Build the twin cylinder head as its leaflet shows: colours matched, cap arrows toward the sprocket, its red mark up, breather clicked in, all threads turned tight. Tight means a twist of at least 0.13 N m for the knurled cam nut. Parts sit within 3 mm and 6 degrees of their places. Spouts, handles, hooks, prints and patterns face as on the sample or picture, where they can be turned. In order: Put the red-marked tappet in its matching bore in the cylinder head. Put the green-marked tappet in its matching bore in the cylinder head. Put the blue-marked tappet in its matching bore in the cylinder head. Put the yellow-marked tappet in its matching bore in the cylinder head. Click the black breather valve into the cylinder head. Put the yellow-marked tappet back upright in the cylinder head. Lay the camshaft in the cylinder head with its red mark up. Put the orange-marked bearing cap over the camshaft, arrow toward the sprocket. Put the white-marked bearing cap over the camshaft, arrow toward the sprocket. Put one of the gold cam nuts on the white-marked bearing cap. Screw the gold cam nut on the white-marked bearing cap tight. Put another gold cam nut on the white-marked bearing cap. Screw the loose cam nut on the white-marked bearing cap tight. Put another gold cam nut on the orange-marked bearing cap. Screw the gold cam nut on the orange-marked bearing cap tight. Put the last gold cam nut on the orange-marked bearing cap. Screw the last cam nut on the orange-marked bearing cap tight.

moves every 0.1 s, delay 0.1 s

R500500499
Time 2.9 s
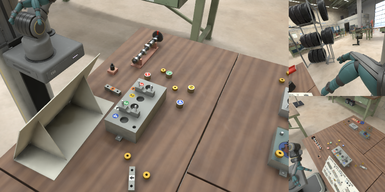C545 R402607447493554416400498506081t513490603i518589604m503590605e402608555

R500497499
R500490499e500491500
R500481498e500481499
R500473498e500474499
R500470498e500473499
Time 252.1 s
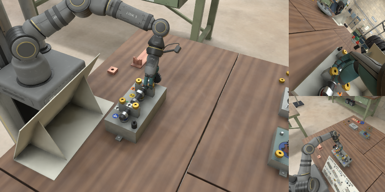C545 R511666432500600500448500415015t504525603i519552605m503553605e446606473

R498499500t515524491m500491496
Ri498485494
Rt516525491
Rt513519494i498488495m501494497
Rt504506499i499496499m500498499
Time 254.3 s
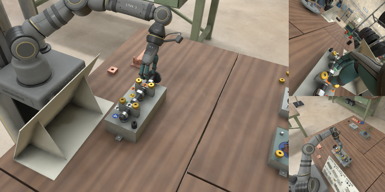C545 R508648433507600495442500418031t513518605i518561605m503561605e441598476

R469448506492500488500
R467462506493500491500
R470478505495500493500
R480491502
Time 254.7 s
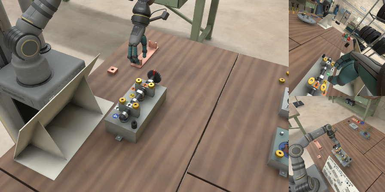C545 R498634435520597487443501418031t513518605i518561605m503561605e425586483

hold
R498499499499500500500
hold
hold
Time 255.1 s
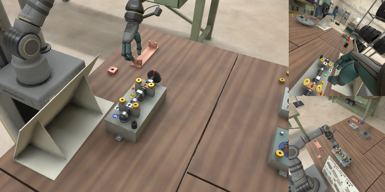C545 R496633435521597485443500418031t513518605i518561605m503561605e422584484

hold
hold
hold
hold
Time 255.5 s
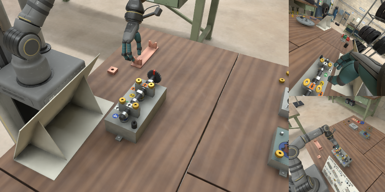C545 R496633435521597485443500418031t513518605i518561605m503561605e422585484

hold
hold
hold
hold
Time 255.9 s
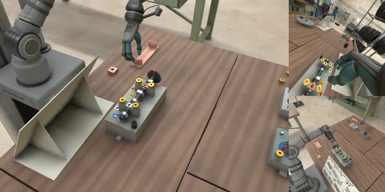C545 R496633435521597485443500418031t513518605i518561605m503561605e422585484

done
